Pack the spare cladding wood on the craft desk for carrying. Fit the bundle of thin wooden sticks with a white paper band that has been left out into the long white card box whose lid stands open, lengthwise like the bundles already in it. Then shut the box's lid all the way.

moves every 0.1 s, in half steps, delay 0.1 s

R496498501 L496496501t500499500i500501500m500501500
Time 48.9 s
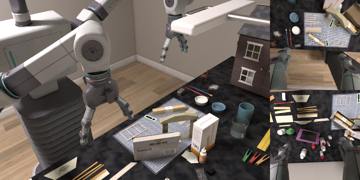C533 R473598361500600500576500565126t500425646i512574647m488574647e384577372 L536601479500600500424500435126t500575645i512426647m488426647e485530558

L497498503t500494500i500506500m500506500
L500502506t500488500i500512500m500512500
L500502508t500488500i500512500m500512500
Lt500490500i500511500m500511500
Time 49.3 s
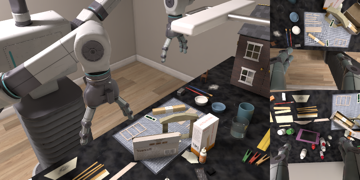C533 R473598361500600500576500565126t500425646i512574647m488574647e385577372 L537601480500600500424500435110t500564646i512437647m488437647e486530559

Lt500493500i500511500m500511500
Lt500495500i500511500m500511500
Lt500495500i500511500m500511500
Lt500494500i500511500m500511500
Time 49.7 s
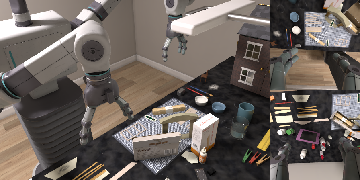C533 R473598361500600500576500565126t500425646i512574647m488574647e384577372 L537601480500600500424500435090t500557646i512450647m488450647e486530559

L496496501t500493500i500504500m500504500
R496496501 L494494502t500492500i500504500m500504500
Lt500491500
L494494502t500498500i500505500m500505500
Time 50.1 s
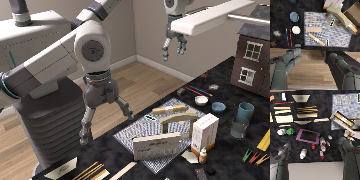C533 R473598361500600500576500565126t500425646i512574647m488574647e385577372 L537601480500600500424500435075t500548646i512456647m488456647e485530559

Lt500502500i500501500m500501500
Lt500498500
Lt500494499i500504499m500504499
L499500502500498500500t500496500i500499500m500499500
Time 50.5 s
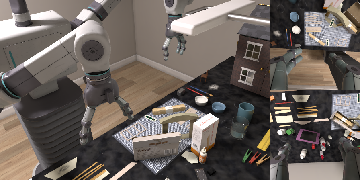C533 R473598361500600500576500565126t500425646i512574647m488574647e385577372 L536601480500600500424500435071t500546646i512458647m488458647e485530559

L501506510499492498500t500495500i500504500m500504500
L504514522499486498500t500501500i500498500m500498500
L506524534497478497500t500501500e500520521
L508536541497470497500e501530531
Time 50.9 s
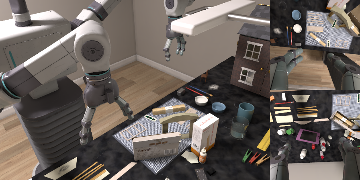C533 R473598361500600500576500565126t500425646i512574647m488574647e385577372 L538605485501600499432500427068t500543646i512458647m488458647e484532563

L507548544497464497500e503536532
L503560545496460499500e502542535
L497570538496460499500e502550535
L490578530496458499500e505558532
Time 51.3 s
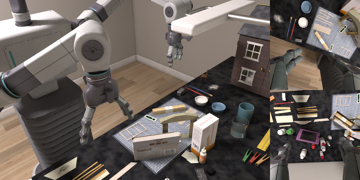C533 R473598361500600500576500565126t500425646i512574647m488574647e385577372 L540619494503600496456498410069t500544646i512457646m488457646e484542572

L480584516494458502500e509566531
L471588502492460502500e512570526
L466586489490462503500e513570517
L460580477490466503500e515570510
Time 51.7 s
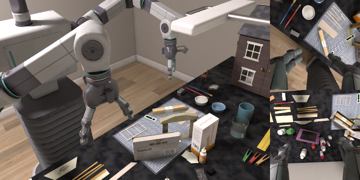C533 R473598361500600500576500565126t500425646i512574647m488574647e385577372 L535638495503600491486492401069t500544646i512457646m488457646e485555578

L454574464490470503500e518568503
L451566456490474503500e520564496
L451556454490480503500e520556490
L453544454492484502500e519548488
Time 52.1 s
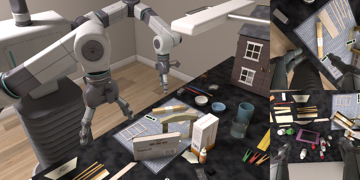C533 R473598361500600500576500565126t500425646i512574647m488574647e384577372 L525654485503599484505484401069t500544646i512457646m488457646e488568578

L459534460492486502500e517538487
L465524467494490502500e516530483
L476514476496494501500e512520490
L483508484496496501500e508516491
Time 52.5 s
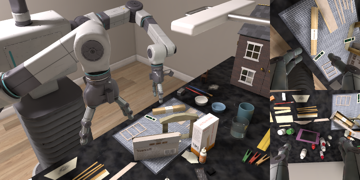C533 R473598361500600500576500565126t500425646i512574647m488574647e385577372 L518661478502598480514480403069t500544646i512457646m488457646e491574575

L492500494
L496498499
hold
L498496501
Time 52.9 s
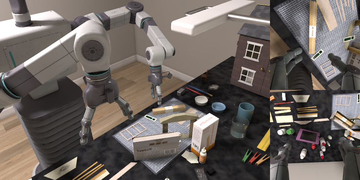C533 R473598361500600500576500565126t500425646i512574647m488574647e385577372 L517661477503598479515479403069t500544646i512457646m488457646e491574575

Lt500499500i500501500m500501500
L498506501t500494500i500507500m500507500
L496520501t500488500i500512500m500512500
L496536501t500488500i500512500m500512500
L496548501499498498500t500488500i500512500m500512500
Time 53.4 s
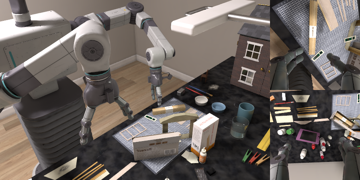C533 R473598361500600500576500565126t500425646i512574647m488574647e385577372 L517663477503598479514479403059t500539646i512463646m488463646e492575575

L498548501t500496499i500503500m500503500
L498544501t500499500
L498534499t500497500i500503500m500503500
L496526501t500490498i500507499m500507499
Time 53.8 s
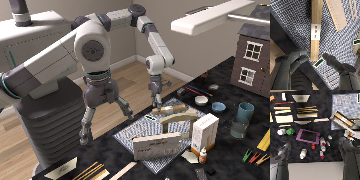C533 R473598361500600500576500565126t500425646i512574647m488574647e385577372 L517674477503598479515479403042t500530645i512471647m488471647e494578572

L496516501t500499500i500501500m500501500
Lt500499500i500501500m500501500
Lt500502501
Li500501500m500501500
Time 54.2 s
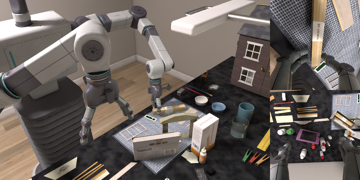C533 R473598361500600500576500565126t500425646i512574647m488574647e385577372 L517679477504598479515479403035t500526645i512474646m488474646e494580571

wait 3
L500496500
hold
hold
Lt500499500
Lt500493500i500506500m500506500
Lt500489500i500511500m500511500
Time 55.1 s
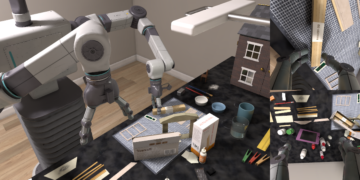C533 R473598361500600500576500565126t500425646i512574647m488574647e385577372 L517679477504598479515479403031t500524646i512476646m488476646e494580571

Lt500497500i500502500m500502500
Lt500492497i500505498m500505498
Lt500484493i500511496m500511496
Lt500477489i500517493m500518493
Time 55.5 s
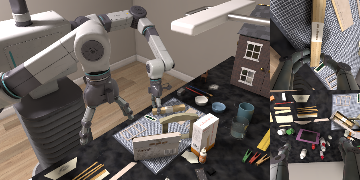C533 R473598361500600500576500565126t500425646i512574647m488574647e385577372 L517679477504598479515479403020t500518645i512480646m488480646e494580571

Li500517494
Lt500480491i500518494m500518494
hold
hold
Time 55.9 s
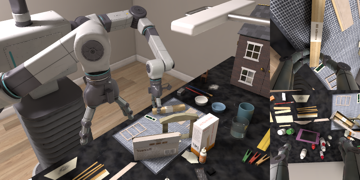C533 R473598361500600500576500565126t500425646i512574647m488574647e385577372 L517679477504598479515479403019t500516644i512481646m488481646e494580571

L496486493m500518493
L492472488
L489448476501502502500
L486426467
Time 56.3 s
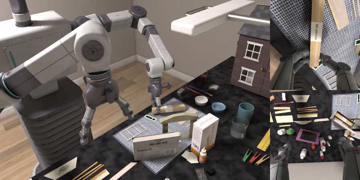C533 R473598361500600500576500565126t500425646i512574647m488574647e385577372 L516675475503598479515479403018t500516644i512481646m488481646e494580571

L482414460
L481406456501500502500
L480406454
L479406452501500502500
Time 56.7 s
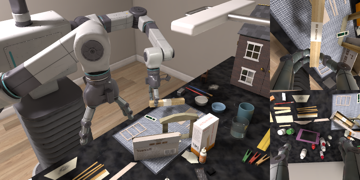C533 R473598361500600500576500565126t500425646i512574647m488574647e385577372 L513654464502598479515479403018t500516644i512481646m488481646e497581568

L477410444501502502500
L474418435501502502500e534524438
L469432424501502504500
L467448416
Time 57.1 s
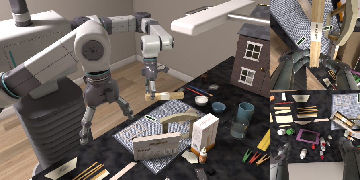C533 R473598361500600500576500565126t500425646i512574647m488574647e385577372 L507636450499598480514480403018t500516644i512481646m488481646e503586555

L462464407499502504500
L461476403
L458486402501500504500
L459496404501500504500
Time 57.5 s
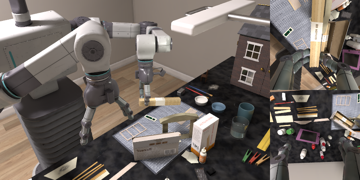C533 R473598361500600500576500565126t500425646i512574647m488574647e385577372 L500631429495598480514481403018t500516644i512481646m488481646e509593532

L461502403499502504500
L466512412497502505500
L479534437497500509500t500481492i500518492
L492554465497500511500
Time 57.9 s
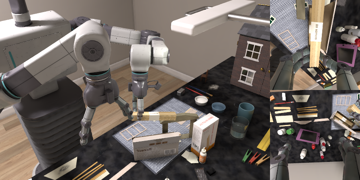C533 R473598361500600500576500565126t500425646i512574647m488574647e385577372 L493636410490597480514482403018t500517644i512481646m488481646e509598514

L500546485498500509500
L500530494498500507500
L498512499
hold
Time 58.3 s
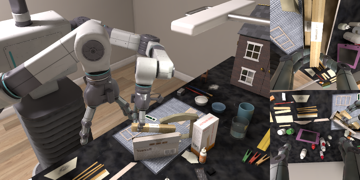C533 R473598361500600500576500565126t500425646i512574647m488574647e385577372 L493644408484596479515482403018t500517644i512481646m488481646e508601513

hold
L498496499
L499498498
L499506496502500499500
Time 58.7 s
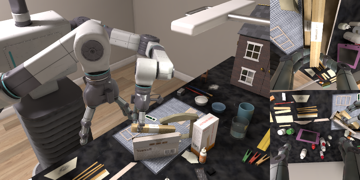C533 R473598361500600500576500565126t500425646i512574647m488574647e385577372 L493644408484596479515481403018t500517644i512481646m488481646e508601513

L500516494502498501500
L502524491504498505500
L503530489504498505500
L502530491501498504500
